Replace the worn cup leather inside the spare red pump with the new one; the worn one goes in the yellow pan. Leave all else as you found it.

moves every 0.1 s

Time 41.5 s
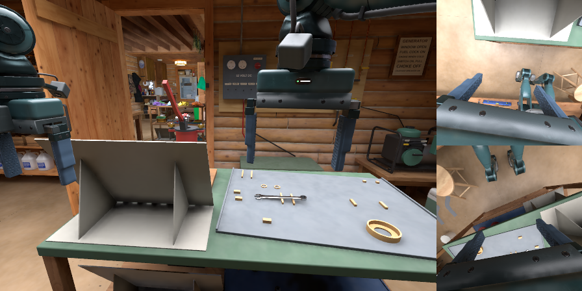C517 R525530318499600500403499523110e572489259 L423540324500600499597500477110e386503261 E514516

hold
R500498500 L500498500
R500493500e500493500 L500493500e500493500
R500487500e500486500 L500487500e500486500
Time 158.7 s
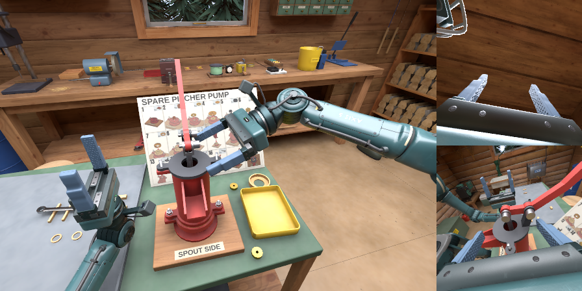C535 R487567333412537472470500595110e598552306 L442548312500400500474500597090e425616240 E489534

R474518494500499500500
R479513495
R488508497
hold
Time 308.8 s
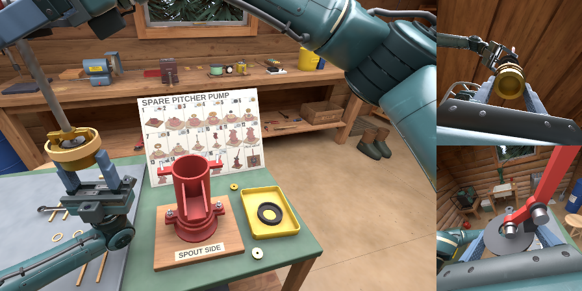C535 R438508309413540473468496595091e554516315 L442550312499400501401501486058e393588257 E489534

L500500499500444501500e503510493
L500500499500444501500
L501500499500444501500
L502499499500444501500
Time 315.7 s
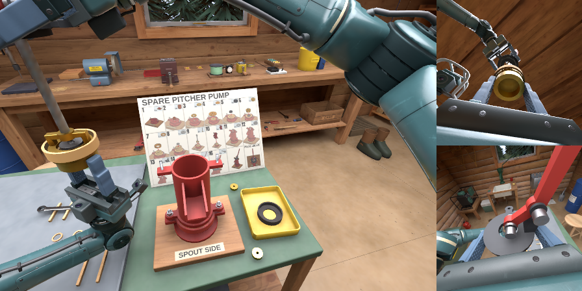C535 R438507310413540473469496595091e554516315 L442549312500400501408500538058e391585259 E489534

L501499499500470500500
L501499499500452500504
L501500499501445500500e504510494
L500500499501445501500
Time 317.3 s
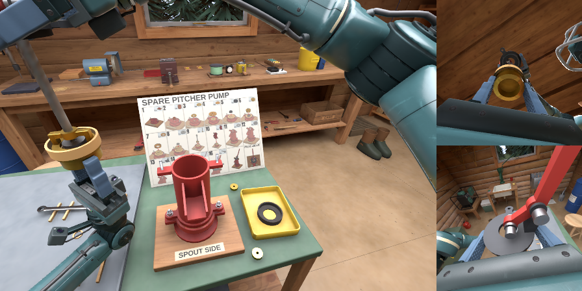C535 R438508310413540473469496595091e554516315 L442549312500400500590500456058e405605246 E489534

L501500499500445500500
L501500499500444500500
L501500499500444501500e520512491
L501500499500444501500
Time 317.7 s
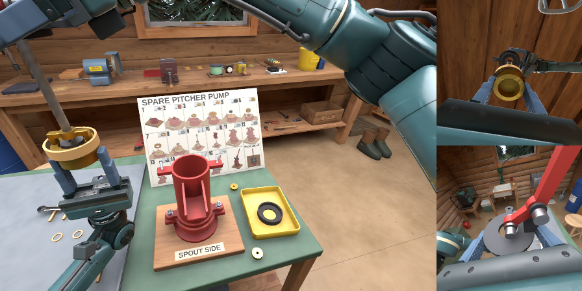C535 R438508310413540473469496595091e554516315 L442549312499400501593500536058e413611242 E489534

L501500499500444501500
L502501499500445501500
L502500499500445501500e525509494
L501500499500444501500
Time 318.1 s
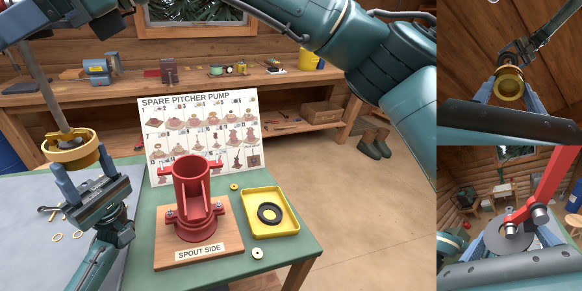C535 R438508310413540473469496595091e554516315 L442549311499400500536500593058e425616239 E489534

L501500499500444501500
L501501499500453500500
L501500500500475500500
L500500500499492500500
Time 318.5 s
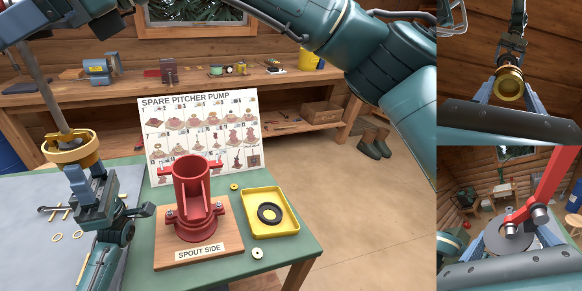C535 R438508310413540472468496595091e554516315 L442549311500400500473500596058e435618238 E489534

hold
hold
hold
L501500499500501500510
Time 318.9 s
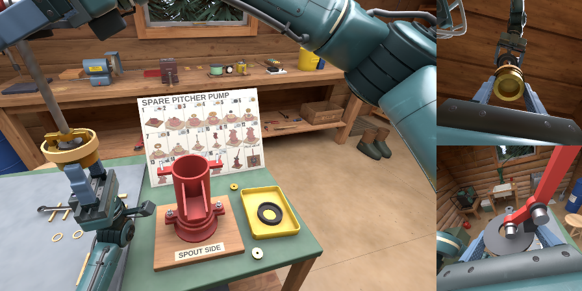C535 R438508310413540473469496595091e554516315 L442549311500400500472500596058e435618238 E489534

L501500499500501500509
hold
hold
L500499499500508500500e491499500
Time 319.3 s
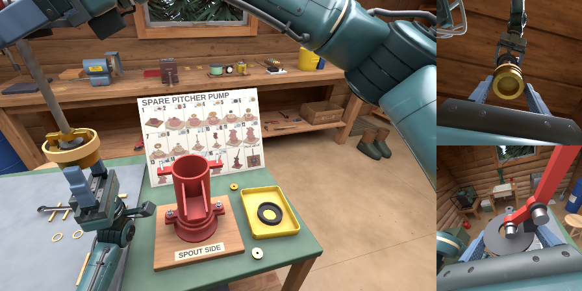C535 R438507310413540473469496595091e554516315 L442549312500400500474500597067e435618238 E489534

L500499499500529500500
L500499499500548500500
L500500499500555500500
L500499500500556500500e469491506
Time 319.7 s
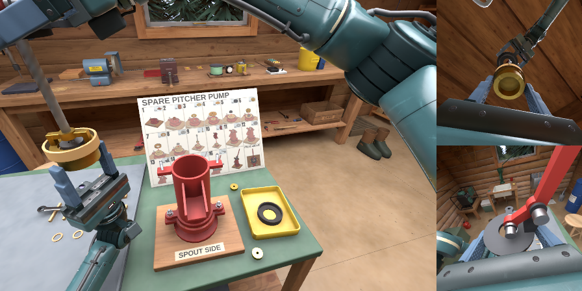C535 R438508310413540473469496595091e554516315 L442549311500400500541500591067e425616239 E489534

L501499500500556500500
L501499499500556500500
L500499499500556500500
L500499499500555500500e475486508
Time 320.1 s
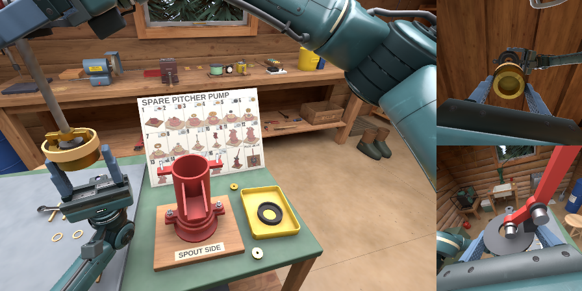C535 R438507310413540473469496595091e554516315 L442549312500400500592500540067e414611242 E489534

L501500499500556500500
L501500499500556500500
L501499499500556500500
L500499499500556500500e482485510
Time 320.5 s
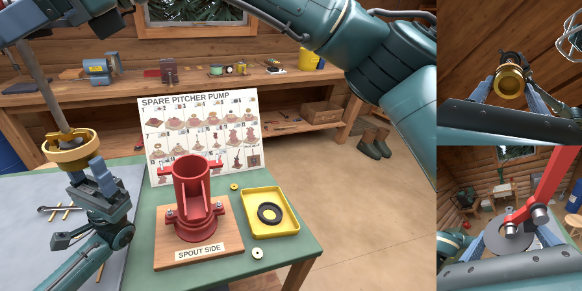C535 R438507310413540473469496595091e554516315 L442549311500400500591500460067e405605246 E489534

L500499500500556500500
L500499499500556500500
L501499499500556500500
L501499499500556500500e488485510
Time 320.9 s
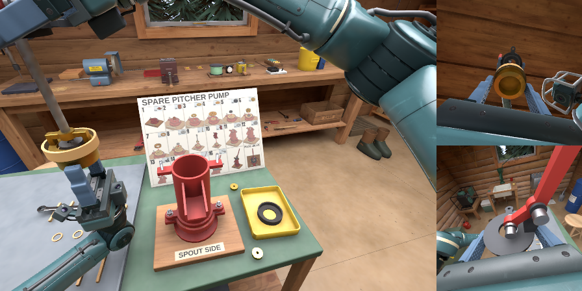C535 R438507310413540473469496595091e554516315 L442549312500400501522499402067e399599249 E489534

L501499499500555500500
L500499499500556500500
L501499499500556500500
L501499499501548500500e494488509
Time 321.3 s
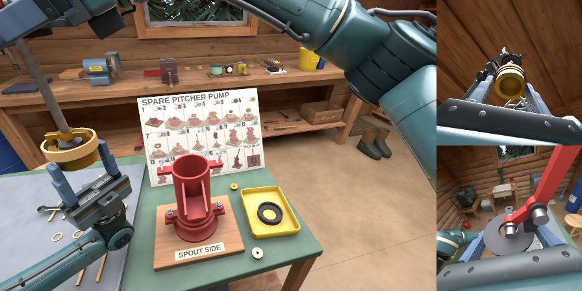C535 R438507310413540473469496595091e554516315 L442549311500400501444499417067e395594253 E489534

L500500500500526500500
L500500499500508500500
hold
L501499499
hold
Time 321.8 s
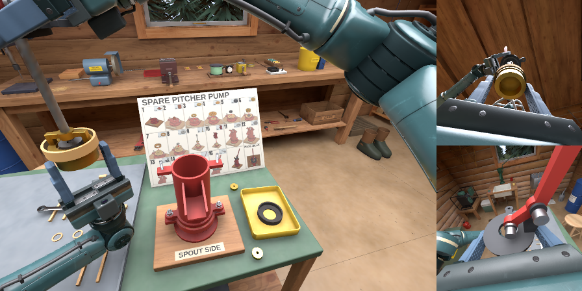C535 R438507310413540473469496595091e554516315 L442549311500400501433499426067e394592254 E489534

hold
hold
hold
hold
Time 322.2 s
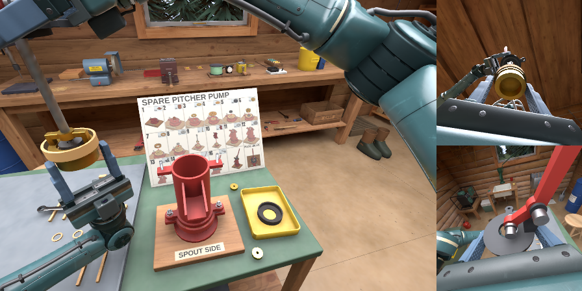C535 R438507310413540473468496595091e554516315 L442549312500400501433499426067e394592254 E489534

L501500499500500500460
L501500499500500500460
L501499499500500500460
L500499499500500500490
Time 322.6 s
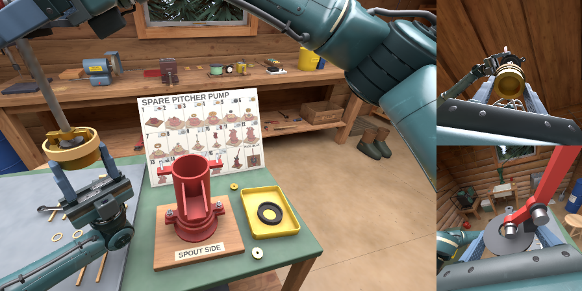C535 R438507310413540473469496595091e554516315 L442549311500400501433499426058e394592254 E489534

L500499499500495500490
L500499499500479500490
L501499499500462500500
L501500499501454500500e506509495
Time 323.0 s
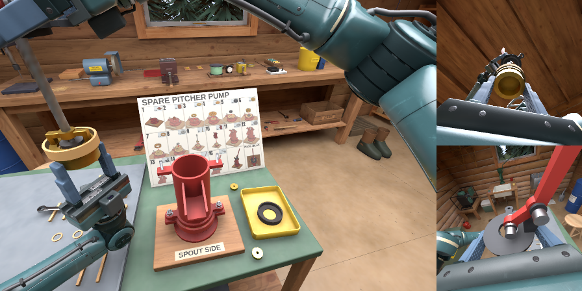C535 R438507310413540473469496595091e554516315 L442549311500400501465499406058e395594253 E489534

L501500499500453500500
L501499499500453500500
L500499499500457500500
L500500499500474501500
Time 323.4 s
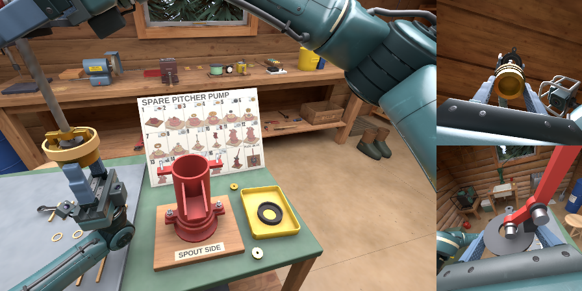C535 R438507310413540473468496595091e554516315 L442549311500400501523499403058e399598250 E489534

L500500499500491501500
hold
hold
L501499499500499500500
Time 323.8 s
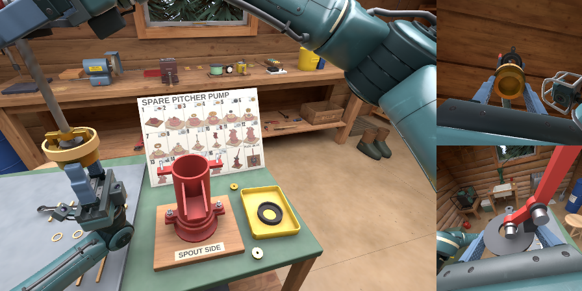C535 R438507309413540472468496595091e554516315 L442549311500400501531499405058e399599249 E489534

L501499499500491500500
L501500499501483500500
L501500499501479500500
L501500499500479500500e503503498
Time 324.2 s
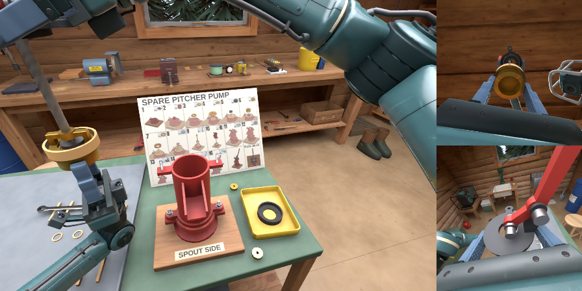C535 R438507309413540472468496595091e554516315 L442549312500400501550499413058e401601249 E489534

L500499499500484500500
L500500499500488500500
L501500499500490500500
L501500499500491500500
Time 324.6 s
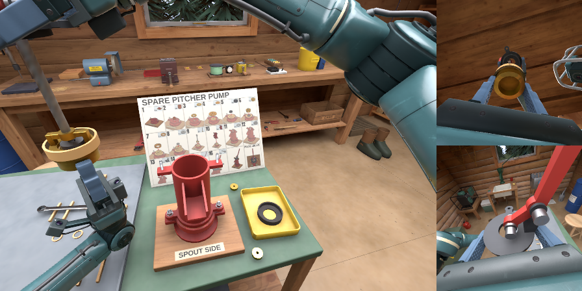C535 R438507310413540473469496595091e554516315 L442549311500400501568499427058e401602248 E489534

L501499499500491501500
L500500499500491501500
L501500499501491500500
L501500499501491500500
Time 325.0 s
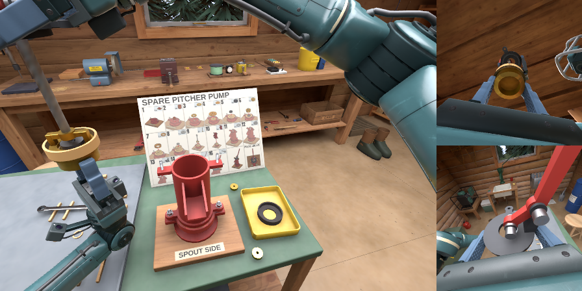C535 R438507310413540472468496595091e554516315 L442549311499400500577499437058e403603247 E489534

L501500499500491500500
L500500499500491501500
L500499499500490501500
L501499500500490500500
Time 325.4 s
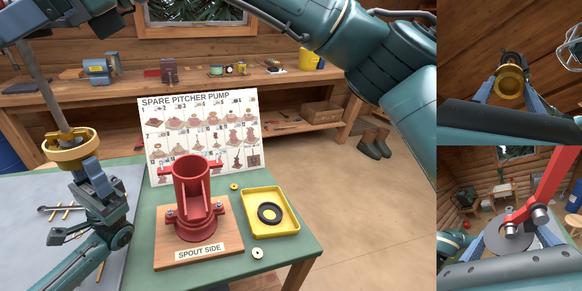C535 R438507310413540473469496595091e554516315 L442549311500400501586500448058e403604246 E489534

L501500499500491500500
L501500499500491500500
L500500499500491500500
L501500499501491500500
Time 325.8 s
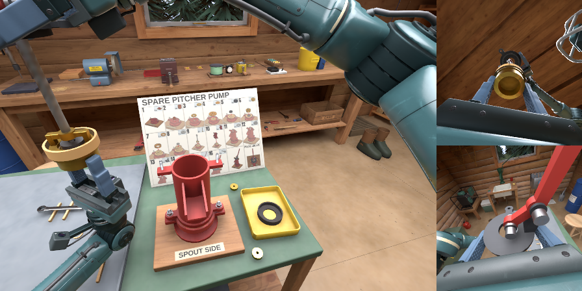C535 R438507310413540473468496595091e554516315 L442549312500400501592499460058e405605246 E489534

L501500499500491501500
L501500499500490501500
L501500499500490501500
L501500499500491500500
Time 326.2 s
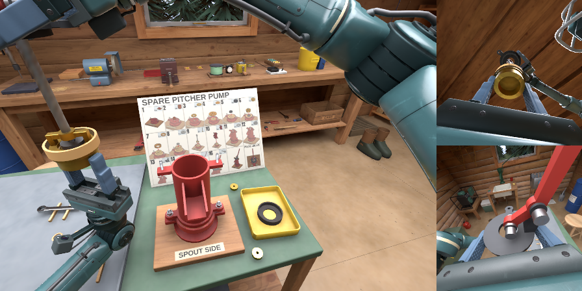C535 R438507310413540473468496595091e554516315 L442549312500400501596500472058e406606245 E489534

L501500499500491500500
L500500499500491501500e500500500
L500500499501491501500
L501500499500490501500
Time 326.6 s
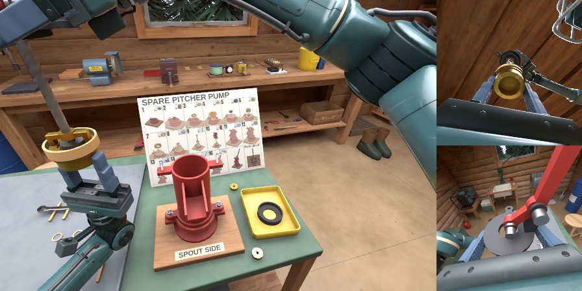C535 R438508310413540473468496595091e554516315 L442549311500400500599500487058e407607245 E489534

L501500500500490500500
L501500499500491500500
L501500499500491501500
L501500499500491501500
